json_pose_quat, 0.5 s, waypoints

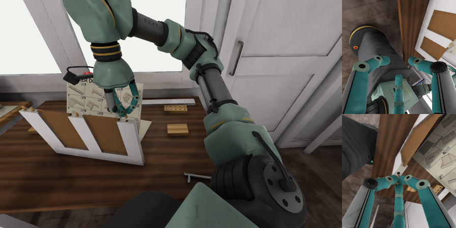R 394 -200 283, 0 0 -100, 55 -83 0, 3, tips 0 -11 145, 6 3 145, -9 6 146. L 386 263 298, 0 -58 -82, 88 -38 27, 46, tips 0 31 146, 27 -15 146, -27 -16 146. Base. Head -48 38. Camera 82 -63 513, 52 -59 -62, -74 -67 0
{"right": {"position": [0.394, -0.200, 0.283], "rotation": [0.001, 0.958, 0.287, -0.002], "gripper": 0.003, "thumb": [0.000, -0.011, 0.145], "index": [0.006, 0.003, 0.145], "middle": [-0.009, 0.006, 0.146]}, "left": {"position": [0.386, 0.263, 0.298], "rotation": [0.260, 0.817, 0.492, -0.154], "gripper": 0.046, "thumb": [0.000, 0.031, 0.146], "index": [0.027, -0.015, 0.146], "middle": [-0.027, -0.016, 0.146]}, "base": [0.000, 0.000, 0.000], "head": [-0.840, 0.664]}

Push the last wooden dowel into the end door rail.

{"right": {"position": [0.397, -0.200, 0.272], "rotation": [-0.034, 0.956, 0.287, -0.042], "gripper": 0.000, "thumb": [0.000, -0.007, 0.144], "index": [0.000, 0.001, 0.142], "middle": [-0.001, 0.001, 0.142]}, "left": {"rotation": [0.259, 0.817, 0.492, -0.154], "thumb": [0.000, 0.032, 0.146], "middle": [-0.027, -0.015, 0.146]}, "head": [-0.837, 0.664]}
